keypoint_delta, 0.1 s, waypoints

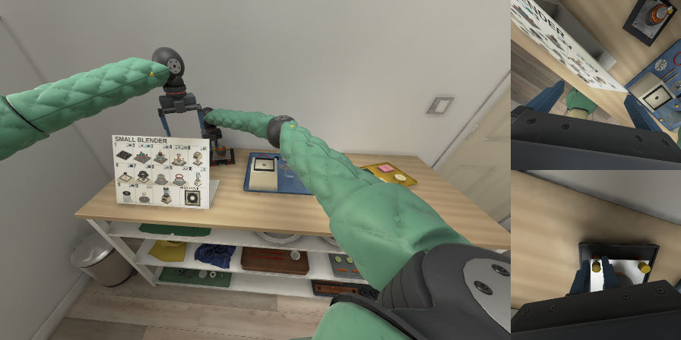R -253 548 909, 0 100 0, 91 0 41, 22. L -260 276 597, 0 100 0, 91 0 42, 110. Base. Camera 596, 0 62 79, 100 0 0

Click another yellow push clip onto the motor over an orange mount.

R502483496500501500500501500 L501500500499500500499500500 B500500500
